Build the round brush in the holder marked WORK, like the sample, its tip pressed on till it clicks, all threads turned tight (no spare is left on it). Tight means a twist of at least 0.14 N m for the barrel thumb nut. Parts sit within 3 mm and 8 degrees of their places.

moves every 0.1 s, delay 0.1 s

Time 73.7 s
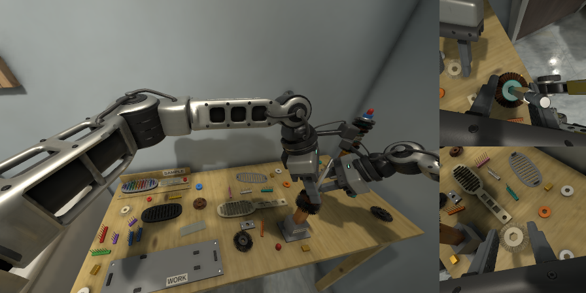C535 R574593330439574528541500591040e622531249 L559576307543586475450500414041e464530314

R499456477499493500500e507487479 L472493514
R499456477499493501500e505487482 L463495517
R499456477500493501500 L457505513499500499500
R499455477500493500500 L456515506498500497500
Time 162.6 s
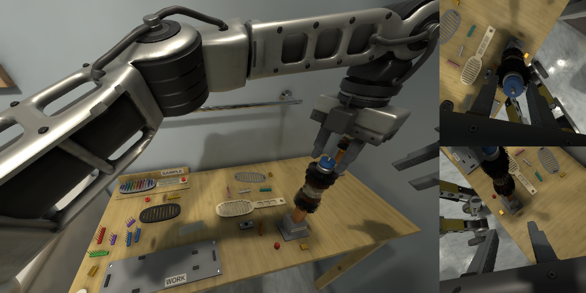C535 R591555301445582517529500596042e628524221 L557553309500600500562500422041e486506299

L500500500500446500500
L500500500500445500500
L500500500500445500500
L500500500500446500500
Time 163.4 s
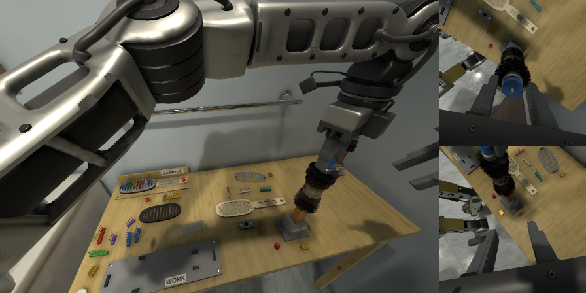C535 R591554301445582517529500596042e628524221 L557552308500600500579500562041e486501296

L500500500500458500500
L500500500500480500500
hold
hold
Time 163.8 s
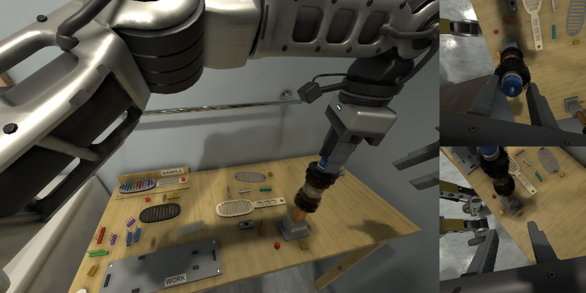C535 R591554301445582517529500596042e628524221 L557552309500600500530500595041e486498294

L500500500500501500480
hold
hold
L500500500500500500491
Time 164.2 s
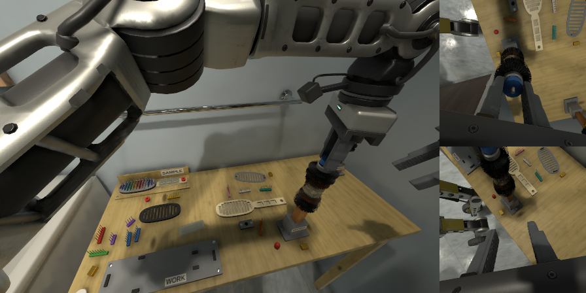C535 R591554301445582517529500596042e628524221 L557552309500600500531500595026e486498294

L500500500500512500500
L500500500500534500500
L500500500500550500500
L500500500500554500500
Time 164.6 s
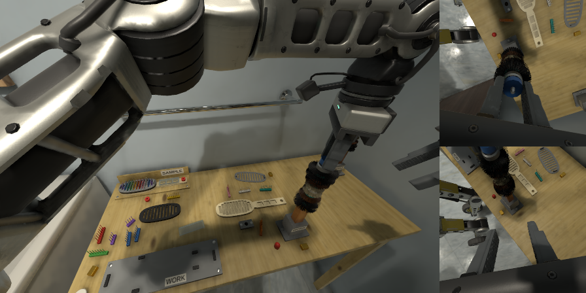C535 R591554301445582517529500596042e628524222 L557552308500600500552500585025e486499295

L500500500500555500500
L500500500500555500500
L500500500500554500500
L500500500500554500500
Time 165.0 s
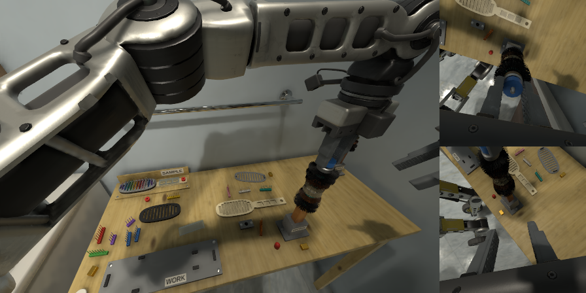C535 R591554301445582517529500596042e628524221 L557552308500600500600500508025e486503298

L500500500500555500500
L500500500500555500500
L500500500500555500500
L500500500501555500500
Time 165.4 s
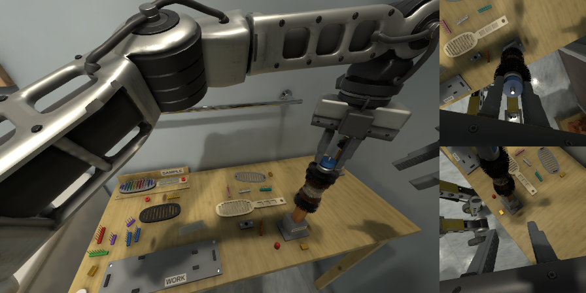C535 R591554301445582517529500596042e628524221 L557552308500600500573500432025e486506299

L500500500501555500500
L500500501500555500500
L500500501500554500500
L500500500501554500500
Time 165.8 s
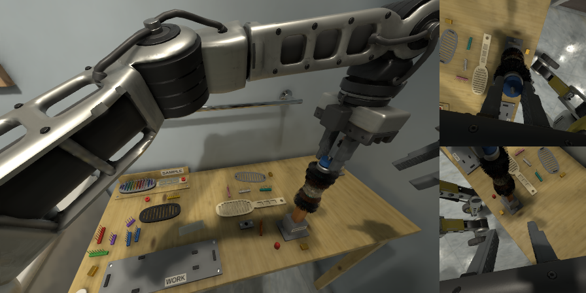C535 R591554301445582517529500596042e628524221 L557552309500600500508499400025e486508300

L500500500501555500500
L500500500501555500500
L500500500501555500500
L500500500500555500500
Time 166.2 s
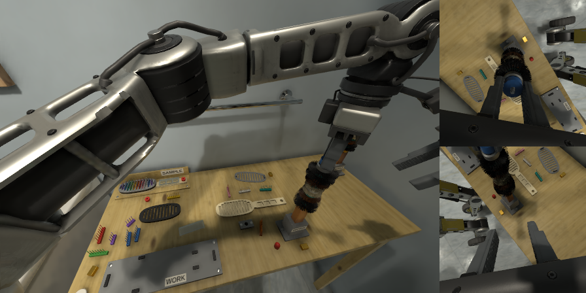C535 R591554301445582517529500596042e628524222 L557552308500600500432500427025e486510300

L500500501500555500500
L500500501500555500500
L500500500501554500500
L500500500501554500500
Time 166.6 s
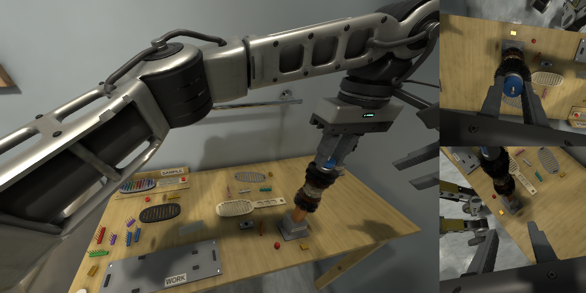C535 R591554301445582517529500596042e628524221 L557552309500600500401500512025e487512301

L500499500500555500500
L500499500500555500500
L500500500500542500500
L500500500500520500500
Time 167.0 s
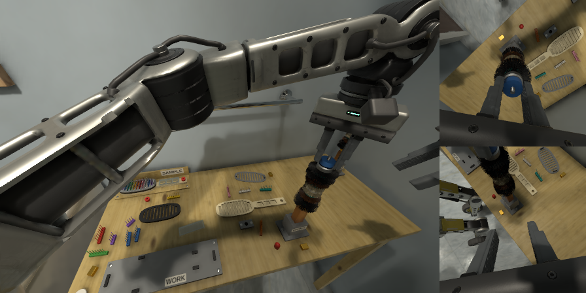C535 R591554301445582517529500596042e628524221 L557552308500600500440500580025e487513301

hold
hold
L500499500500500500515
hold
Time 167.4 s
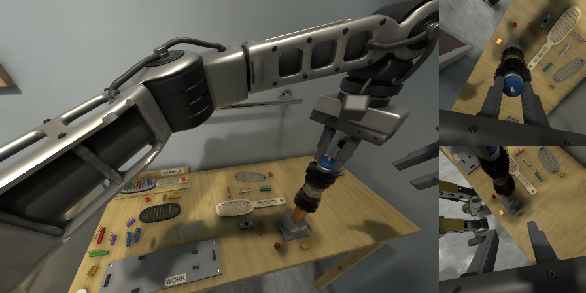C535 R591554301445582517529500596042e628524221 L557552308500600500448500586025e487513301

hold
hold
L500500500500496500500
L500500500500477500500
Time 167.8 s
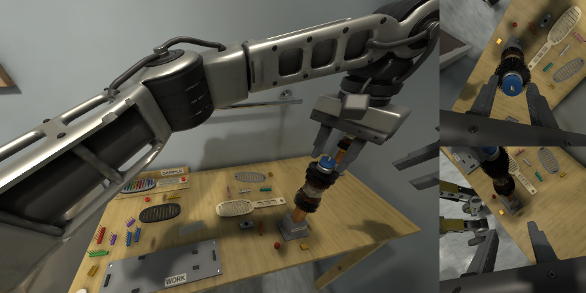C535 R591554301445582517529500596042e628524221 L557552309500600500448500586040e487513301

L500500500500456500500
L500501500500447500500
L500501500500446500500
L500500500500446500500
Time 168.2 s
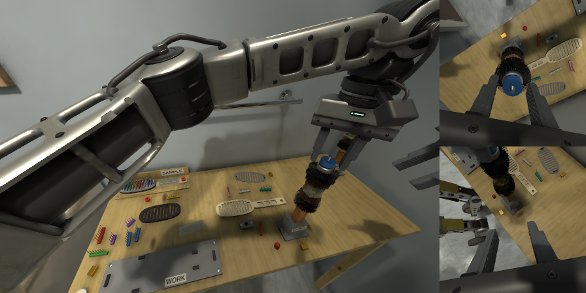C535 R591554301445582517529500596042e628524221 L557552308500600500407500536040e487512301

L500499500500445500500
L500500500500445500500
L500500500500445500500
L500500500500445499500
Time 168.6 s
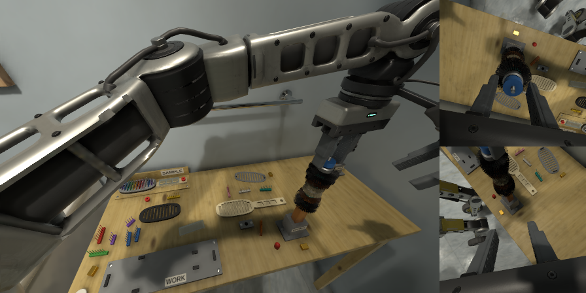C535 R591554301445582517529500596042e628524221 L557552308500600500406500465040e487511300

L500500500500446499500
L500500500500446500500e499491497
L500500500500445500500
L500500500500445500500
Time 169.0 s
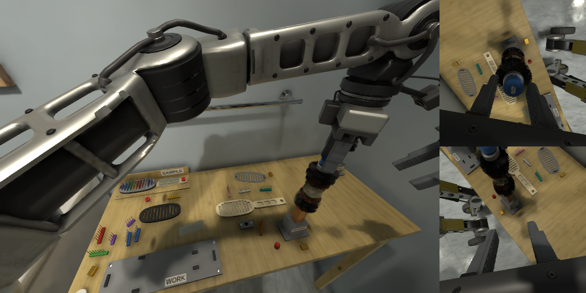C535 R591554301445582517529500596042e628524221 L557552308500600500473500404040e486508300

L500500500500445500500
L500500500500445500500
L500500500500446500500
L500500500500446500500
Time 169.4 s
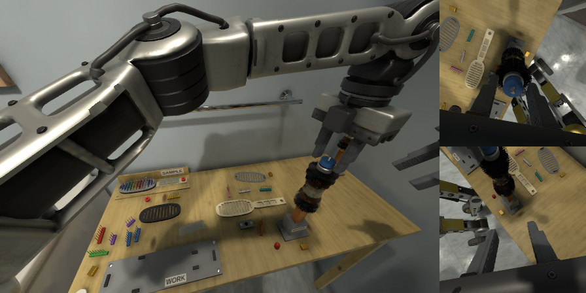C535 R591554301445582517529500596042e628524221 L557552308500600500545500411040e486506299

L500500500500445500500
L500500500500445500500
L500500500500446500500
L500499500500446500500
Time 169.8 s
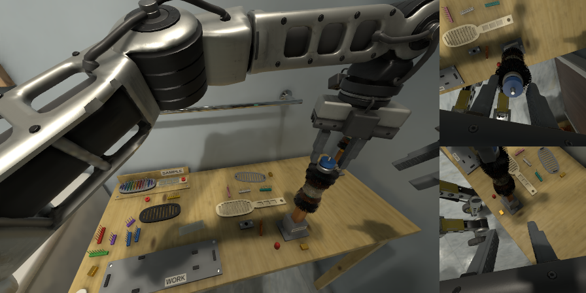C535 R591554301445582517529500596042e628524221 L557552309500600500599500483040e486503298

L500500500500445500500
L500500500500445500500
L500500500500445500500
L500500500500445500500
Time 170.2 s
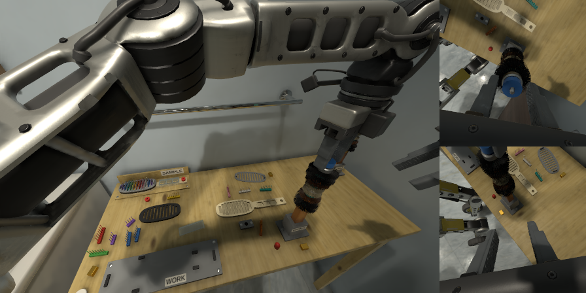C535 R591554301445582517529500596042e628524221 L557552309500600500579500562040e486501296

L500500500500450500500
L500500500500469500500
L500500500500489500500
hold
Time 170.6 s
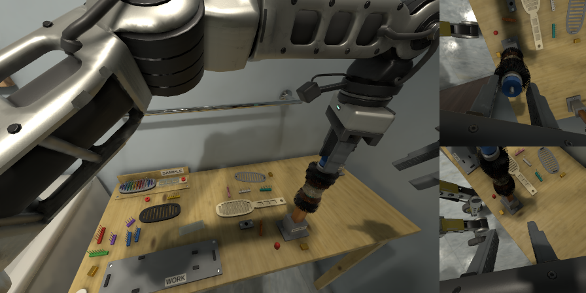C535 R591554301445582517529500596042e628524221 L557552309500600500531500595040e486499295

L500500500500500500480
hold
hold
hold
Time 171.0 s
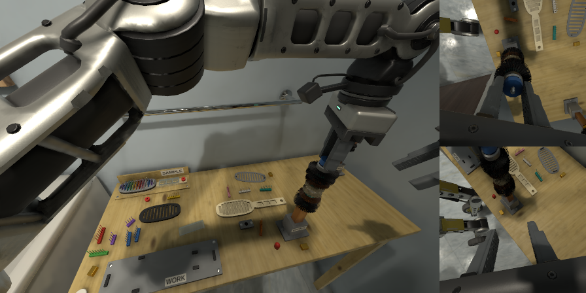C535 R591554301445582517529500596042e628524221 L557552309500600500530500595026e486499295

L500500500500504500500
L500500500500524500500
L500500500500544500490
L500500500500553500500
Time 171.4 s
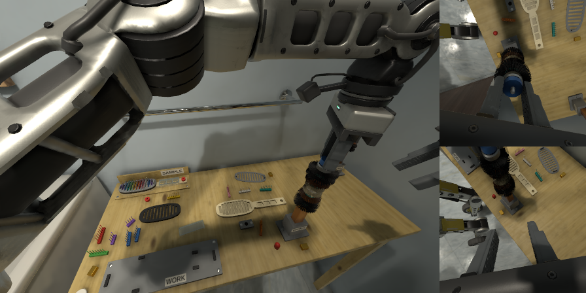C535 R591554301445582517529500596042e628524221 L557552309500600500553500585026e486500296

L500500500500554500500
L500500500500554500500
L500500500500555500500
L500500500500555500500
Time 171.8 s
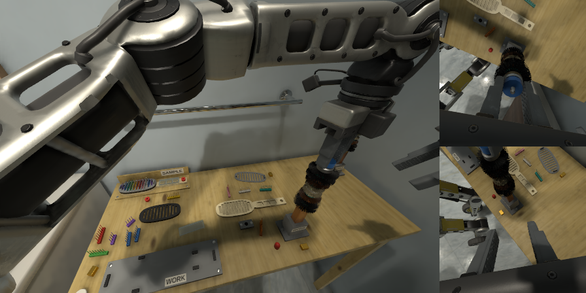C535 R591554301445582517529500596042e628524221 L557552308500600500598500519026e486503298

L500500500500555500500
L500500500500555500500
L500500500500555500500
L500500500500554500500
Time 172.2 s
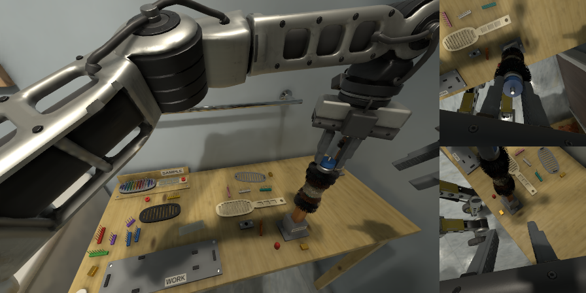C535 R591554301445582517529500596042e628524221 L557552308500600500585500448026e486505299

L500500500500554500500
L500500500500555500500
L500500500501555500500
L500500500501555500500
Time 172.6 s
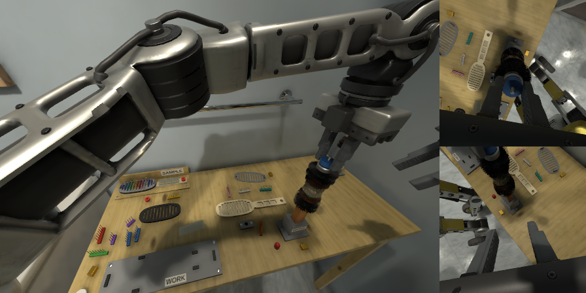C535 R591554301445582517529500596042e628524221 L557552308500600500519500402026e486508300

L500500501500555500500
L500499501500554500500
L500499500501554500500
L500500500501555500500
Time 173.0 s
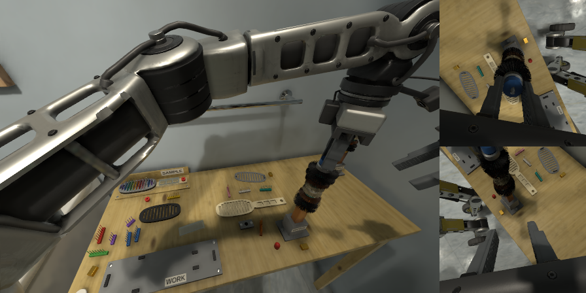C535 R591554301445582517529500596042e628524221 L557552308500600500432500427026e486510300

L500500501500555500500
L500500500500555500500
L500499500500555500500
L500499500500555500500
